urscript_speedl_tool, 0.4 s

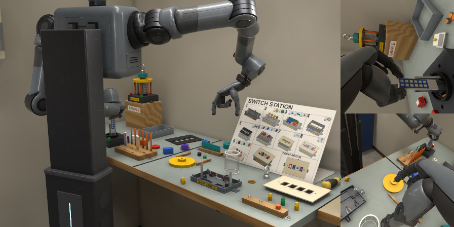R 225 338 1551, -8 95 -31, -91 5 42, 53, tips 17 -1 124, 28 94 125, 6 44 75, -13 40 66. L -296 434 1923, -48 71 52, -58 18 -79, 6, tips 16 -31 123, 25 -63 124, 6 -44 63, -13 -42 56. Base. Camera 581, 0 21 98, 100 1 0

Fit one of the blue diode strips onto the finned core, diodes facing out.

speedl(in_tool([0.000, 0.000, 0.000, 0.00, 0.00, 0.00]), a=5) # right
rq_move(113) # right
set_thumb([0.000, 0.000, 0.000]) # right
set_index([0.000, 0.000, 0.000]) # right
set_middle([0.000, 0.000, 0.000]) # right
set_ring([0.000, 0.000, 0.000]) # right
speedl(in_tool([0.039, 0.011, 0.021, 0.08, -0.06, -0.07]), a=5) # left
rq_move(255) # left
set_thumb([0.000, 0.000, 0.000]) # left
set_index([0.000, 0.000, 0.000]) # left
set_middle([0.000, 0.000, 0.000]) # left
set_ring([0.000, 0.000, 0.000]) # left
set_base([0.000, 0.000, 0.000])
